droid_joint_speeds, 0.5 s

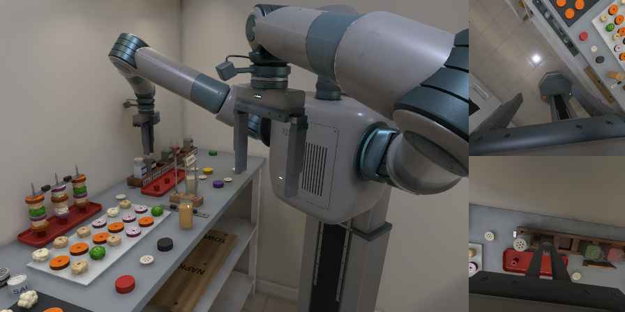R joints 123 32 97 101 -115 -62 -67, 219 -761 122, 0 0 -100, -85 -53 0, 20. L joints 115 29 -71 129 -53 98 -73, 349 96 329, 0 0 -100, 0 -100 0, 128. Torso joints 709. Base. Camera 740 508 563, -58 -75 -32, -79 61 2

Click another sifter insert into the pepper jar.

[0.00, -0.01, -0.01, 0.01, 0.00, -0.01, 0.00, 0.85, 0.00, -0.01, 0.00, -0.01, 0.00, 0.00, 0.00, 0.00, -0.002, 0.000, 0.000, 0.000]
